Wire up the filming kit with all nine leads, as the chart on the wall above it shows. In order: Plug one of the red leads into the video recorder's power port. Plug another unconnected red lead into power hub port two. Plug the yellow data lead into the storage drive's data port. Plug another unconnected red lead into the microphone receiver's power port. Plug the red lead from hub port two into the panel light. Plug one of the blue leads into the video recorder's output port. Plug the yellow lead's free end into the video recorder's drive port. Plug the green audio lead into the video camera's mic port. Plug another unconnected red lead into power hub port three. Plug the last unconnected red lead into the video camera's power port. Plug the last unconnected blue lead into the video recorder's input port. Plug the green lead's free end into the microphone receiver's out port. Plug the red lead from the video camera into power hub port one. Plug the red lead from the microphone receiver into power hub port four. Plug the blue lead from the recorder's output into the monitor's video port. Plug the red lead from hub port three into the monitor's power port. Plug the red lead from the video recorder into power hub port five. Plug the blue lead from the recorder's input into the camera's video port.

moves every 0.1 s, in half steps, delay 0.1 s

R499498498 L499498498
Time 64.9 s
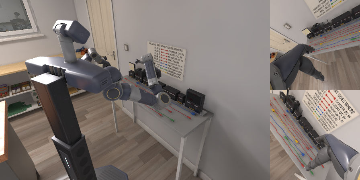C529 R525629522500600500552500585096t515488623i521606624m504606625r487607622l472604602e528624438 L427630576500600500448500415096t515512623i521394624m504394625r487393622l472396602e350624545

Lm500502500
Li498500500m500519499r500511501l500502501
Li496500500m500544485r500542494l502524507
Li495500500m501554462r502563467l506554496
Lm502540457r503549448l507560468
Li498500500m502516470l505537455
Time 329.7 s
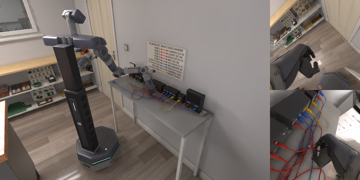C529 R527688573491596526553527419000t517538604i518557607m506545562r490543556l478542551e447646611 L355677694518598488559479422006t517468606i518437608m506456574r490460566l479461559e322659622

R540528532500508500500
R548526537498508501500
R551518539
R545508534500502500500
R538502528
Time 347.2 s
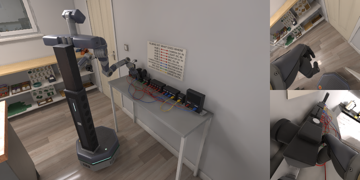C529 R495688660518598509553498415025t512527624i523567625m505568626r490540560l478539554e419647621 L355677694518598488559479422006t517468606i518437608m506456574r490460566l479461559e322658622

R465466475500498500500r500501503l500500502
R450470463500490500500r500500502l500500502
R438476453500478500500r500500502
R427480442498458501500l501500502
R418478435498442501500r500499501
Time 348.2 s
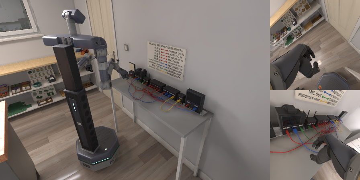C529 R462675635508598519595498470025t515527624i524567625m506567625r490540566l479539559e423656564 L355677694519598488559479422006t517468606i518437608m506456574r490460566l479461559e322658622

R486498492
R497500499500498500500
R499500498
hold
hold
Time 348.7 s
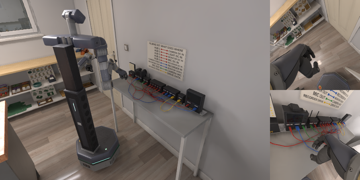C529 R459675633506598519597498477025t515527624i524567625m506567625r490540566l479539559e427654556 L355677694519598488559479422006t517468606i518437608m506456574r490460566l479461559e322658622

hold
hold
hold
hold
hold
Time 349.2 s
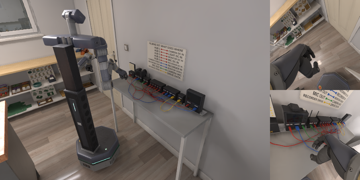C529 R459675633506598519597498477025t515527624i524567625m506567625r490540566l479539559e427654556 L355677694518598488559479422006t517468606i518437608m506456574r490460566l479461559e322658622

hold
hold
hold
hold
hold
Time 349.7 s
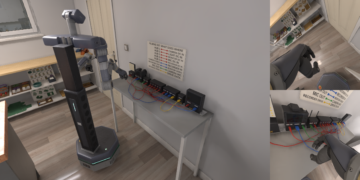C529 R459675633506598519597498477025t515527624i524567625m506567625r490540566l479539559e427654556 L355677694519598488559479422006t517468606i518437608m506456574r490460566l479461559e322658622

done
